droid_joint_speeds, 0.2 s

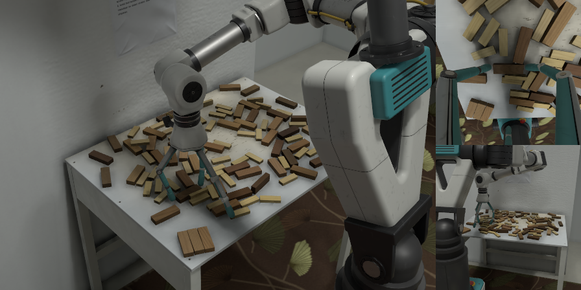R joints 101 25 -108 99 -95 72 21, 497 -1 20, -7 1 -100, -58 -81 4, 145, tips 0 -49 200, 43 25 200, -119 69 177. Torso joints 141. Base. Camera -222 681 881, 55 -59 -59, -73 -69 1

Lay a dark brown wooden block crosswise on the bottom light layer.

[0.02, -0.02, -0.05, -0.03, 0.02, -0.04, -0.01, 0.17, 0.000, 0.000, 0.000, 0.000, 0.000, 0.000, 0.000, 0.000, 0.000, 0.001, 0.000, 0.000, 0.00]
